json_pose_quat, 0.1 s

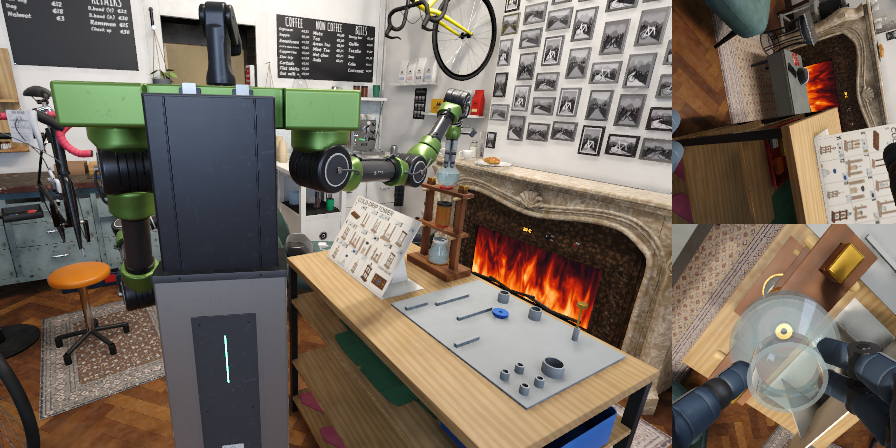R 513 -776 440, -2 1 -100, -90 44 3, 40, tips 0 -28 145, 12 29 146, -12 29 147. L 610 195 184, 57 -72 -40, -10 -54 84, 126, tips 0 75 145, 12 -74 147, -12 -74 147. Base. Camera -861 -97 657, 94 -17 -31, -17 -99 2
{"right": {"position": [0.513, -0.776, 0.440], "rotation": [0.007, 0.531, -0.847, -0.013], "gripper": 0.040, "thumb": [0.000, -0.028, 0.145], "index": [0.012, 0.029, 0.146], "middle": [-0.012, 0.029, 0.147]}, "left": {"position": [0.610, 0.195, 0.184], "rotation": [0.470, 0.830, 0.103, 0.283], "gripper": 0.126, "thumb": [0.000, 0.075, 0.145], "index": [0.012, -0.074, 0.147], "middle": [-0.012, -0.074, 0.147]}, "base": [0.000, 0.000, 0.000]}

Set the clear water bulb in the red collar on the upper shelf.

{"right": {"position": [0.514, -0.775, 0.431], "gripper": 0.025, "thumb": [0.000, -0.014, 0.140], "index": [0.012, 0.016, 0.143], "middle": [-0.012, 0.015, 0.144]}, "left": {"position": [0.610, 0.195, 0.183], "rotation": [0.470, 0.829, 0.102, 0.284]}}
